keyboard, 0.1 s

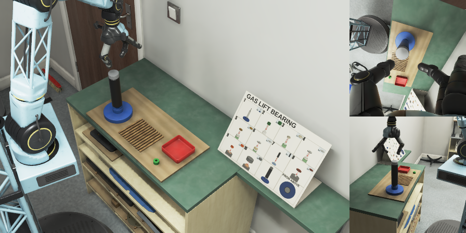R -252 1140 1546, 0 100 -1, 59 1 81, 58, tips 0 -46 174, 30 123 159, 0 36 169, -30 123 159. Camera 2269, 0 69 72, 100 0 0

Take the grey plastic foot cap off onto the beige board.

> a2 f1 s2 e3 x4 thumb 0 4 2 index 0 -1 2 middle 0 -8 -2 ring 0 -1 2
